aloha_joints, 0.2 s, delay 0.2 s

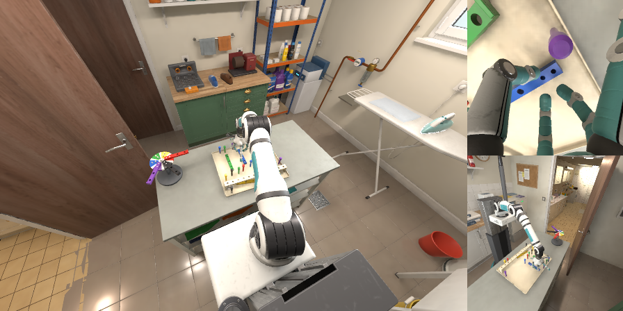R joints 17 72 59 0 49 77, 711 -194 43, 0 0 -100, -7 -100 0, 34, tips 0 -25 146, 113 -36 129, 15 20 146, -14 20 147, -113 -36 129. Torso joints 842. Base. Camera 14 156 933, 58 -25 -78, -39 -92 0
[0.292, 1.254, 1.035, 0.002, 0.853, 1.348, 0.21, 0.000, -0.025, 0.146, 0.113, -0.036, 0.129, 0.015, 0.020, 0.146, -0.014, 0.020, 0.147, -0.113, -0.036, 0.129, 0.842, 0.000, 0.000, 0.000]

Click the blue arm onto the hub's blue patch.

[0.291, 1.302, 1.001, 0.002, 0.838, 1.348, 0.04, 0.000, -0.015, 0.146, 0.112, -0.036, 0.130, 0.009, 0.012, 0.147, -0.010, 0.013, 0.147, -0.113, -0.037, 0.129, 0.842, 0.000, 0.000, 0.000]
